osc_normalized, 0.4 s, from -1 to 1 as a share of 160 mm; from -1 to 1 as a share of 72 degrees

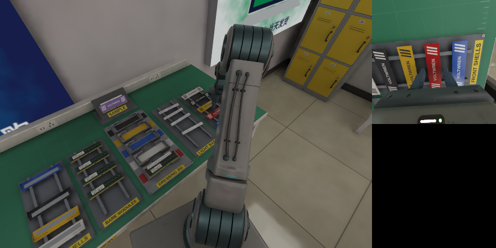R 511 -318 26, 0 0 -100, -97 -23 0, 44. Base. Camera -6 115 674, 59 -29 -76, -44 -90 0

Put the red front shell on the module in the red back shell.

[0.000, 0.001, -0.018, 0.000, 0.000, 0.000, 0.21, 0.000, 0.000, 0.000]
